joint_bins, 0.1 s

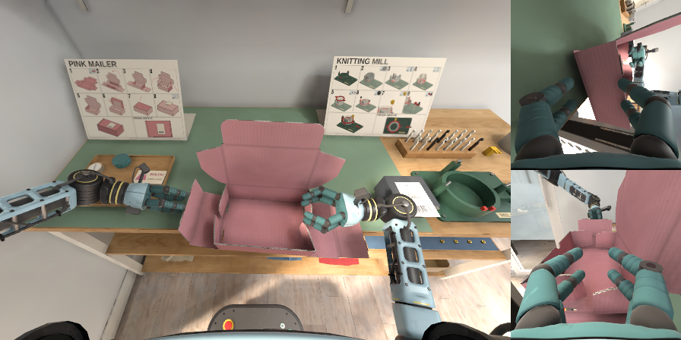R joints -7 12 14 103 -81 98 -172, 377 -138 898, 6 99 -9, 100 -6 2, 34, tips 18 -25 131, 19 25 131, -19 26 131, -19 -25 130. L joints 56 78 -86 99 -26 55 -126, 408 218 876, 5 -90 -43, -30 -43 85, 59, tips 18 38 131, 19 -37 131, -19 -37 131, -19 47 131. Torso joints 677. Base. Head 0 51. Camera 127 2 1372, 63 0 -78, 0 -100 0

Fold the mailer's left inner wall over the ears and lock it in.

128 128 128 128 128 128 128 85 128 126 128 128 130 128 128 129 127 128 125 128 128 128 128 128 128 128 127 135 128 128 128 128 128 128 128 128 128 128 127 128 128 128 128 128 128 128
